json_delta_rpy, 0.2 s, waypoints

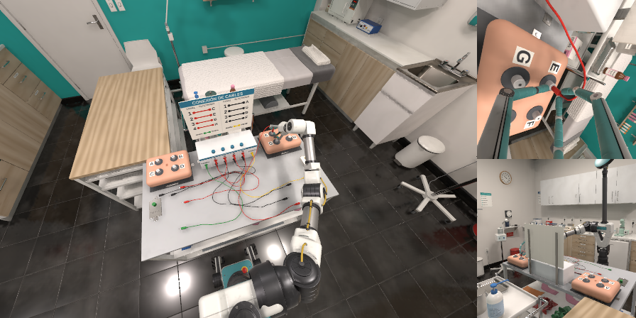R 843 -486 129, 65 1 -76, 76 -8 65, 24, tips 0 -24 199, 11 12 202, -9 12 200. Base. Camera 147 -28 974, 53 -14 -84, -27 -96 0

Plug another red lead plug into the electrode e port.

{"arm": {"position": {"x": -21.8, "y": 2.8, "z": 21.1}, "rotation": {"roll": -1.3, "pitch": 1.5, "yaw": 1.5}, "grip": 0.13, "thumb": {"thumb_x": 0.0, "thumb_y": 4.0, "thumb_z": 0.0}, "index": {"index_x": 2.5, "index_y": -1.0, "index_z": -0.5}, "middle": {"middle_x": -4.5, "middle_y": 0.5, "middle_z": 0.0}}, "base": {"forward": 0.1, "left": 0.0, "turn_left": 0.0}}
